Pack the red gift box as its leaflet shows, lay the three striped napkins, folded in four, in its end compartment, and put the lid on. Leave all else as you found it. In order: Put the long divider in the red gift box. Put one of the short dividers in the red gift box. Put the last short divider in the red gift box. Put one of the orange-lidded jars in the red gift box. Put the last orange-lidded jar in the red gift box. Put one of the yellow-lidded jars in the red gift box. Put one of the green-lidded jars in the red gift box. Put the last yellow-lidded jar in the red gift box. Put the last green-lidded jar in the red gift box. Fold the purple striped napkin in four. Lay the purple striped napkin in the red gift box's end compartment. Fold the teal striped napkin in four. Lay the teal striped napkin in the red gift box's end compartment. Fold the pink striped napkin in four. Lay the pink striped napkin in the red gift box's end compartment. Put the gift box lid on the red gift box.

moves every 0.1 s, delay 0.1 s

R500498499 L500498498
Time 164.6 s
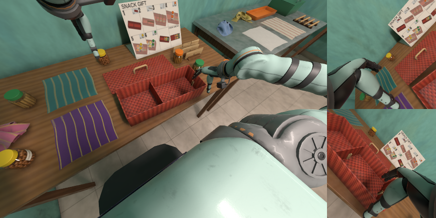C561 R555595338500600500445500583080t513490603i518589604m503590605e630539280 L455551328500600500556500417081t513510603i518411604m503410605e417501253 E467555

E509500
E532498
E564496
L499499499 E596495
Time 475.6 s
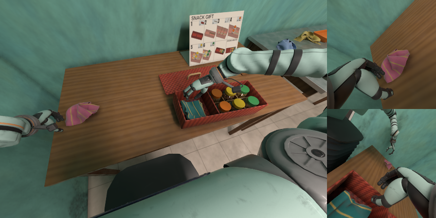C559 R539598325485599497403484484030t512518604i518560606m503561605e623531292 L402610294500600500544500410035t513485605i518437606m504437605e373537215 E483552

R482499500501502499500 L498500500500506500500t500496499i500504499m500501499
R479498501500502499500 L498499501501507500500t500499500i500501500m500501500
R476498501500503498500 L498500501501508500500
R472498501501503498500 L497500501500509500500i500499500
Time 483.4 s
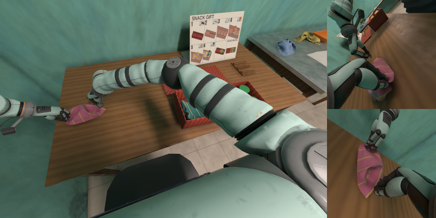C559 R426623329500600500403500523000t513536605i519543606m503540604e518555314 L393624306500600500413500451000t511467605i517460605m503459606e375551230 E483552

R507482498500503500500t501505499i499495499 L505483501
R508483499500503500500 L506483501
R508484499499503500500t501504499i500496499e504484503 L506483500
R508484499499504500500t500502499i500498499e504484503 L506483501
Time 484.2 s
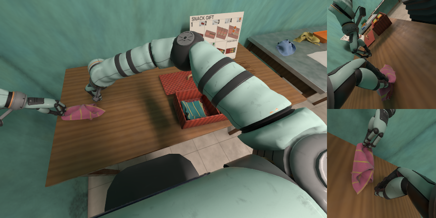C559 R431611329500600500405500533000t512535605i518541605m503541604e523541318 L396611307500600500413500451000t511466605i517460605m503459606e374544229 E483552

R505490499500502499500 L504489501
R504492499500501500500 L503492500
hold
hold
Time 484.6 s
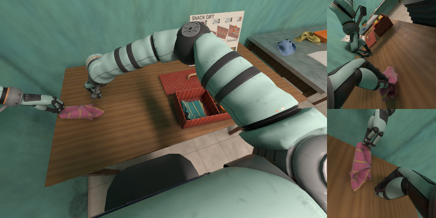C559 R433606329500600500406500535000t512535605i518541605m503541604e525537318 L398607307500600500413500451000t511466605i517460605m503459606e374542228 E483552

L501498500
hold
Ri500501500
hold
R503499499
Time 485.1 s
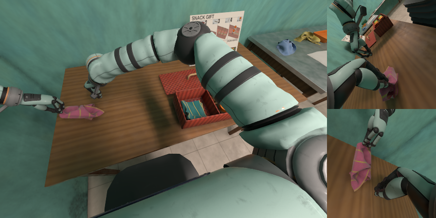C559 R433606329500600500406500535000t512535605i518541605m503541604e525537318 L398607307501600500413501451000t511466605i517460605m503459606e374542228 E483552

Ri501501500
hold
R501498499t500503498
Rt500502499i500502501
hold
Rt500504499i500501500
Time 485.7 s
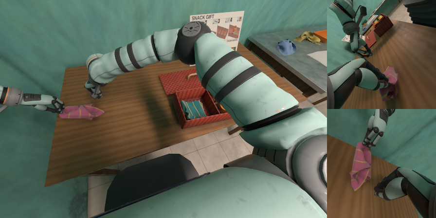C559 R433606329500600500406500535000t512535604i519541605m503541604e525537318 L398607307501600500413501451000t511466605i517460605m503459606e374542228 E483552

Ri500499499
R502499499500501500500
R501500499500502500500t500497500i501505501m500505501
R500501498500504500500t500489500i501513502m500510501
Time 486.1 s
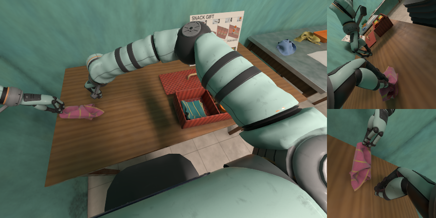C559 R433607329500600500407500535000t512535604i519541605m503541604e525537318 L398607307501600500413501451000t511466605i517460605m503459606e374542228 E483552

R499501498500505500500t500485499i501517501m500515501 L501499499
R499501498500506501500t500488500i500512500m500512500
R499502498500507501500i499510499 L502499499
R499503497500508500500i499505499 L502500499
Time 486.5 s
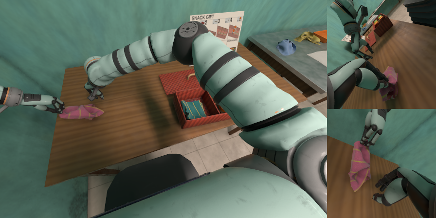C559 R432608328500600500409500542018t512523604i519553607m503554605e523537317 L398607307501600500413501451000t511466605i517460605m503459606e374542228 E483552

R498504496500509500500
R498504497501509500500t501500500i500500499 L501499500
R498504497501509500500t501501500 L501499500
R498504497500509500500i499499500 L501499499
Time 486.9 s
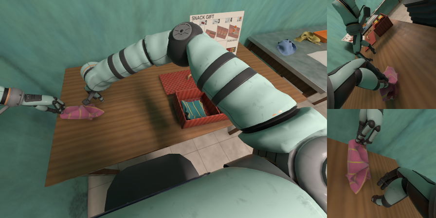C559 R431610327500600500416500554025t512520604i518558606m503557605e519536315 L398607307501600500413501451000t511466605i517460605m503459606e374543228 E483552

R498504497500509500500 L502500499
R498504497500509500500
R498504497500509500500 L501499499
R498504497501509500500 L501499499
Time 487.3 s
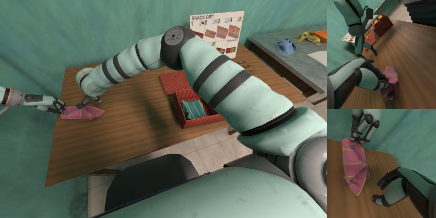C559 R429613326500600500424500565023t512521604i517557606m503557605e515538312 L398608307501600500413501451000t511466605i517460605m503459606e374543229 E483552

R498505496501509500500 L501499499
R497507496500509500500 L501500499
R496510495500509500500
R496512496500509501500
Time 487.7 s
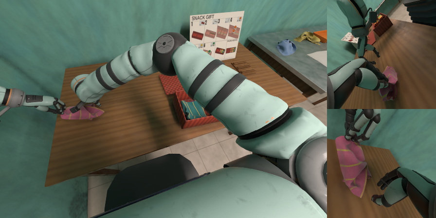C559 R427616325500600500434501575023t512521604i517557606m503557605e511540309 L398609307501600500413501451000t511466605i517460605m503459606e374543229 E483552

R496513496501509501500 L502499500
R496513495501509500500e490522490 L502500500
R496512495500509500500e492527491
R496512496500508500500e493526489 L501499499
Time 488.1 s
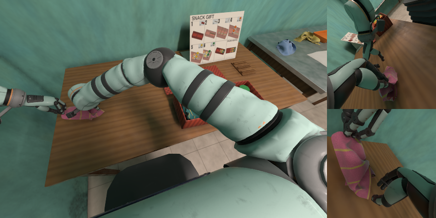C559 R425622324500600500445500584023t512521604i517557606m503557605e506546305 L398609307501600500413501451000t511466605i517460605m503459606e374543229 E483552

R497514497501506500500e494526489 L501499499
R498515497e495525490
R499513498500501501500e497520492 L501499499
R500510499e498515492
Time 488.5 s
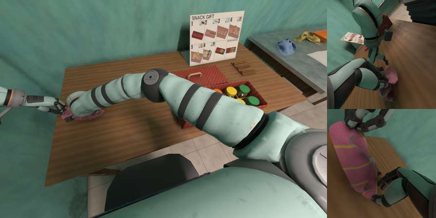C559 R423629322500600500453500588023t512521604i517557606m503557605e504557301 L398609307501600500413500451000t511466605i517460605m503459606e374543229 E483552

R500507498e498513493 L502499499
R501504498e499510496
hold
R502501499
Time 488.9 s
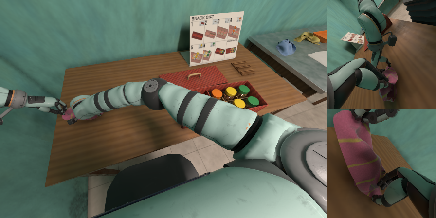C559 R422633322500600500454500589023t512521604i517557605m503557605e504562299 L398610307501600500413500451000t511466605i517460605m503459606e374544229 E483552

hold
Ri501500500
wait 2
Ri500501500
Rt500503500i500497500m500496500
Rt500504500i500496500m500495500
Rt500504500m500495500
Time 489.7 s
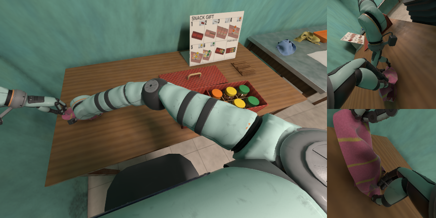C559 R422633323499600500454500589022t512522604i518556605m503556605e504562299 L398610307501600500413500451000t511466605i517460605m503459606e374544229 E483552

R502501498t500504500i500496500m500495500e499507497
Rt500504500i500496500m500495500e499507497
R502501498t500504500i500496500m500495500
Rt500504500i500496500m500495500
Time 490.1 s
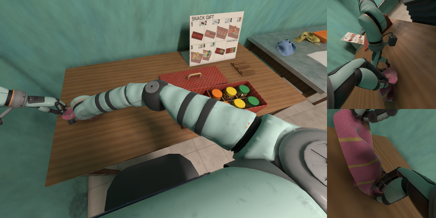C559 R422633323499600500454500589012t513526604i518552605m503550605e504564299 L398610307501600500413501451000t511466605i517460605m503459606e374544229 E483552

Rt500504500i500496500m500495500
Rt500504500i500496500m500495500
Rt500504500i500496500m500495500
Rt500505500i500496500m500494500
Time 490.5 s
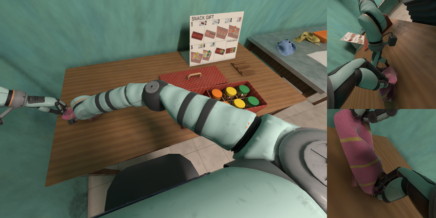C559 R422633323499600500454500589002t513531604i518547605m503544605e504564299 L398610307501600500413501451000t511466605i517460605m503459606e374544229 E483552

Rt500505500i500496501
Rt500507500i500496500m500498500
Rt500503499i500494499m500499499
Rt500506498i500496499m500497498
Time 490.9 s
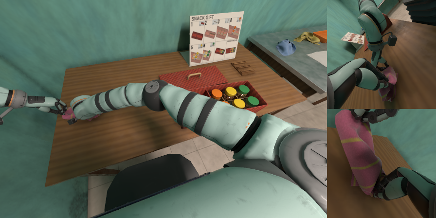C559 R422633323499600500454500589000t512531606i518544606m503541607e504564299 L398610308501600500413500451000t511466605i517460605m503459606e374544229 E483552

Rt501512496i499494498m501494498
Rt502518494i499492496m501493497
Rt502521493i499490496m501492497
hold
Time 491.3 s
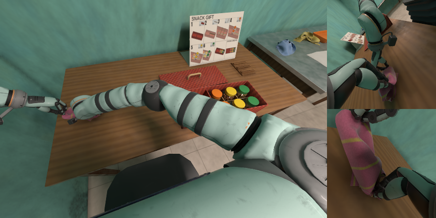C559 R422633323500600500454500589000t512531606i518543606m503541606e504564299 L398610308501600500413501451000t511466605i517460605m503459606e374544229 E483552

hold
Rm501492496
Rt502521493i497490496
R502502499
hold
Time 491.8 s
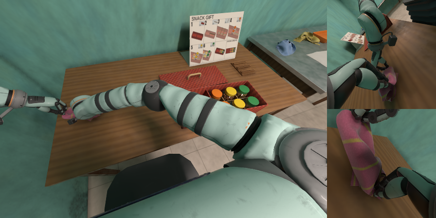C559 R422633323500600500454500589000t512532606i518542606m503541607e504564299 L398610308501600500413501451000t511466605i517460605m503459606e374544229 E483552

hold
Ri499489496
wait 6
R502499499 L501497500
R503496499 L501496500
R503492500 L502495500
R503489500 L503494500
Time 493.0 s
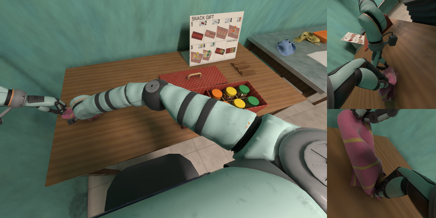C559 R422633322500600500454500589000t512532606i516542605m502541607e504563299 L398609308501600500413501451000t511466605i517460605m503459606e374544229 E483552

R503487499 L504493499
R504486499 L504492500
R505485500 L504492501
R505484500 L504493501
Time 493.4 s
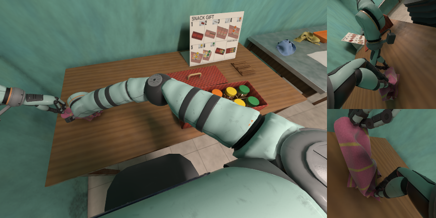C559 R423628323500600500454500589000t512532606i516542605m502541607e506560302 L399607308501600500413501451000t511466605i517460605m503459606e374543229 E483552

R507483501 L505493501
R509482501 L506492502
R511482502 L506491502
R511483502 L507492502
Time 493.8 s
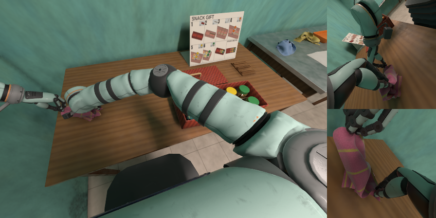C559 R425621323500600500454500589000t512532606i516542605m502541607e509555306 L400604309501600500413500451000t511466605i517460605m503459606e375542229 E483552

R512483502 L507492503
R512483502 L507492503
R512484502e508487508 L507492502
R512484501 L507492502
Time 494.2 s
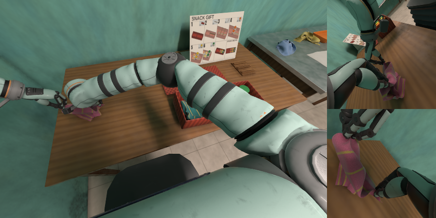C559 R430614325499600500454500589000t512532606i516542605m502541607e514550311 L403601310501600500413500451000t511466605i517460605m503459606e375541231 E483552

R512483501 L506493503
R512483502 L506493503
R512484503 L507493503
R512484503 L507492503
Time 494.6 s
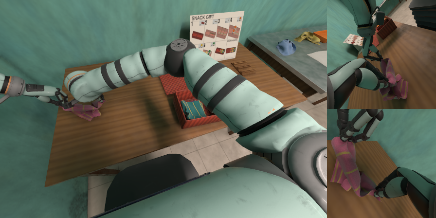C559 R435607325499600500454500589000t512532606i516542605m502541607e519544315 L405599312501600500413500451000t511466605i517460605m503459606e375540232 E483552

R512484502 L507493503
R512485502 L507493503
R511486502 L506493503
R510487502 L506494502
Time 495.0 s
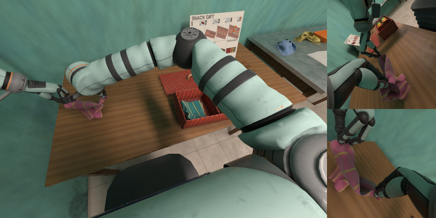C559 R440601327499600500454500589000t512532606i516542605m502541607e524540318 L408596313501600500413500451000t511466605i517460605m503459606e375539233 E483552

R509488502 L505495502
R508489501 L505495502
R508491501 L505495501
R507492501 L504496501
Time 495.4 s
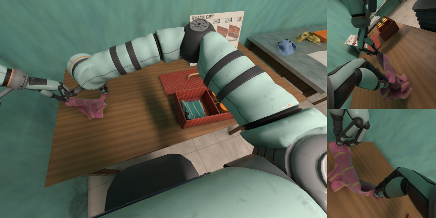C559 R443596328499600500454500589000t512532606i516542605m502541607e527536319 L409594315501600500413500451000t511466605i517460605m503459606e376539235 E483552

hold
hold
hold
hold
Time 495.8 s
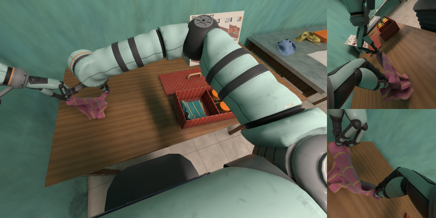C559 R444594328500600500454500589000t512532606i516542605m502541607e529535320 L410594315501600500413500451000t511466605i517460605m503459606e376539235 E483552

R503494500 L503494500
R505490501 L504490501
R506488502 L504488502
R505486502 L505486502
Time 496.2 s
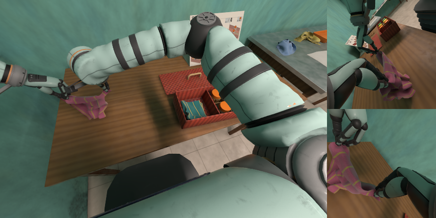C559 R446592329500600500454500589000t512532606i516542605m502541607e530534320 L411591316501600500413501451000t511466605i517460605m503459606e376538235 E483552

R505484502 L505484503
R507483503 L505483503
R508481504 L506481504
R508479503 L507479504e503491506
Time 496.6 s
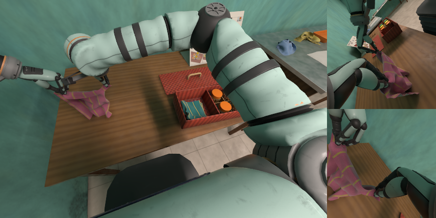C559 R448585331500600500454500589000t512532606i516542605m502541607e532530321 L412585318501600500413501451000t511466605i517460605m503459606e377536237 E483552

R508477504 L507478504
R509477504 L508477505
R511478506 L509478507
R512479508 L511481508
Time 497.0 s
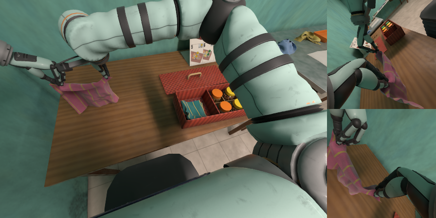C559 R451576333500600500454500589000t512532606i516542605m502541607e536525321 L415575320501600500413501451000t511466605i517460605m503459606e378532239 E483552

R514482509 L513483510
R516486510 L514485512
R517488512 L516488513
R518490513 L517490514
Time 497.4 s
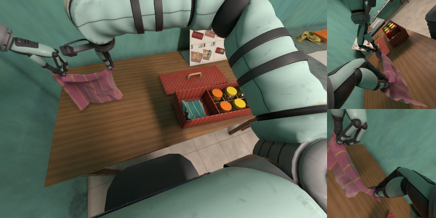C559 R457569337500600500454500589000t513533606i516543606m502541607e543521322 L421569325501600500413500451000t511466605i517460605m503459606e381530245 E483552

R518491514 L516491514
R518491514 L516491514
R518491514 L516492514
R518492514 L517492515
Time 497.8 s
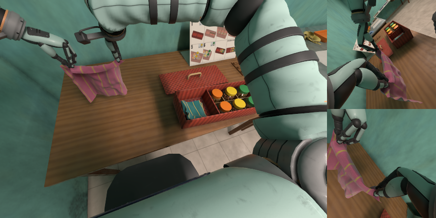C559 R464565344500600500454500589000t513533606i516543606m502541607e550521323 L427565332501600500413500451000t511466605i517460605m503459606e384529253 E483552

R518494514 L517494515e513497518
R518496515 L517495514e513496516
R518497515 L517496514
R518497514 L517497515
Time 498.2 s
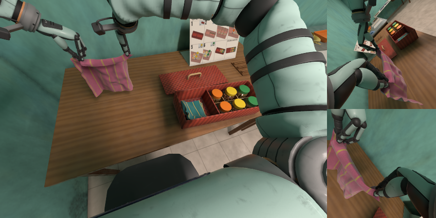C559 R471564351500600500454500589000t513533606i516543606m502541607e557522324 L434564339501600500413500451000t511466605i517460605m503459606e390528260 E483552

R517498514 L516498514
R515498514 L514498513
R513498511 L513498511
R512499510 L512499509
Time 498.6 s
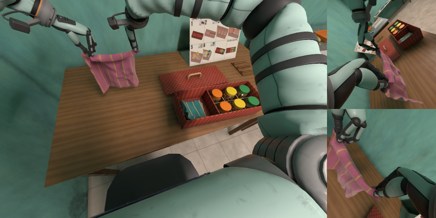C559 R478563358500600500454500589000t513533606i516543606m502541607e563523324 L440563346501600499413500451000t511466605i517460605m503459606e395528267 E483552

R510499508 L510499508
R509498507 L508498507
R507498506 L507498505
R506499504 L505499504
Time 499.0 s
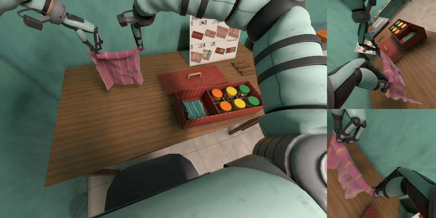C559 R482563362500600500454500589000t513533606i516543606m502541607e566524324 L444563350501600500413500451000t511466605i517460605m503459606e400528272 E483552

L503499501
R501498499 L501498499
hold
hold
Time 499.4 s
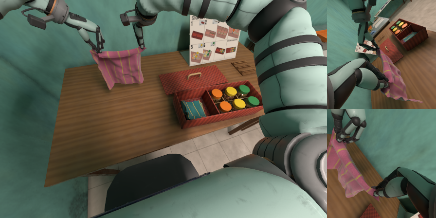C559 R483563363500600500454500589000t513533606i516543606m502541607e567525324 L445563351501600500413500451000t511466605i517460605m503459606e401529273 E483552

hold
hold
hold
R500499499
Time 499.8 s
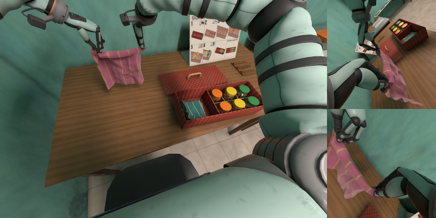C559 R483563363500600500454500589000t513533606i516543606m502541607e567525324 L445563351501600500413500451000t511466605i517460605m503459606e401529273 E483552

hold
R500498499
hold
hold
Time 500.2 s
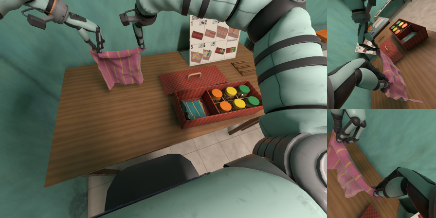C559 R483563363500600500454500589000t513533606i516543606m502541607e567525324 L445563351501600500413500451000t511466605i517460605m503459606e401529273 E483552

hold
hold
hold
R499500502 L499500502
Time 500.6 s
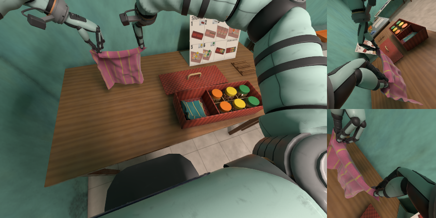C559 R483563363500600500454500589000t513533606i516543606m502541607e567525324 L445563351501600500413500451000t511466605i517460605m503459606e401529273 E483552

R498501507 L498501506
R498502510 L497502509
R498503511 L496503511
R497503513 L495504513e514511512
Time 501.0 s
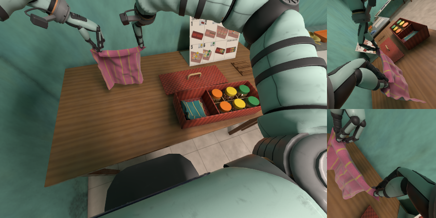C559 R482565367500600499454500589000t513533606i516543606m502541607e566526325 L444564355501600500413501451000t511466605i517460605m503459606e403530275 E483552

R496503515 L495504514e517514514
R495506516 L494506515e521514516
R496509515 L495509514
R498514508 L497515508
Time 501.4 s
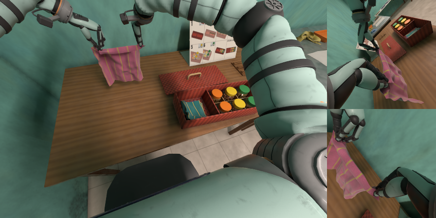C559 R480568374500600499454501589000t513533606i516543606m502541607e561529326 L441568362501600499413501451000t510466605i517460605m503458606e410535280 E483552

R500518500 L500518501
R502520495 L501519494
R503519491 L502519490
R504518488 L504518488
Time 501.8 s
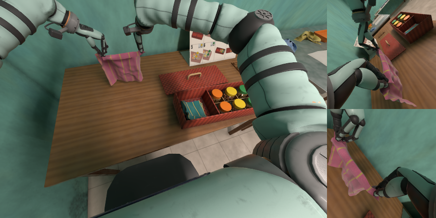C559 R480577375500600500454500589000t513533606i516543606m502541607e561534326 L441576362501600500413500451000t510466605i517460605m503458606e410539281 E483552

R504516486e507505500 L504517486
R505516485 L505515484
R506514483 L505514483
R505513482 L505514482
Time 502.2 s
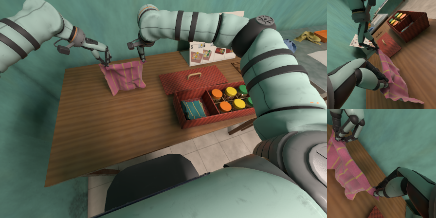C559 R482585369500600500454500589000t513533606i516543606m502541607e565536327 L443585356500600500413500451000t510466605i517460605m503458606e404544277 E483552

R505513483 L506513482500500500500
R506514483 L506513483
R506514483 L505513483
R505514483 L505514482
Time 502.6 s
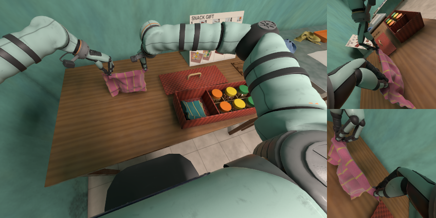C559 R484591362499600500454500589000t513533606i516543606m502541607e569538327 L445591349500600500413500450000t510466605i517460605m503458606e398547272 E483552

R505514483 L506514482e492504492
R505513483 L505514483
R506513482 L505513483
R506514483 L505513483
